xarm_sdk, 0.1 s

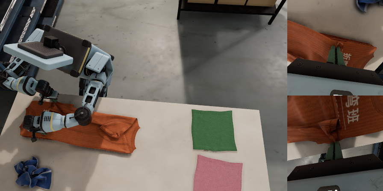R 336 -3 966, -1 -1 -100, 34 -94 0, 3. L 563 80 965, 0 -1 -100, 33 -94 1, 4. Base. Camera 671 920 2418, -40 -22 -89, -44 90 -3
right.set_servo_cartesian([335.9, -2.7, 966.1, 179.8, 0.5, 19.9])
right.set_gripper_position(23)
left.set_servo_cartesian([563.0, 79.5, 965.5, 179.5, 0.5, 19.4])
left.set_gripper_position(30)
base.move(0.0, 0.0, 0.0)

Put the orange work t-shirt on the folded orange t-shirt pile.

right.set_servo_cartesian([335.6, -2.4, 966.4, 179.8, 0.5, 19.9])
right.set_gripper_position(46)
left.set_servo_cartesian([562.8, 80.1, 965.7, 179.5, 0.4, 19.5])
left.set_gripper_position(0)
base.move(10.6, -29.4, 0.1)
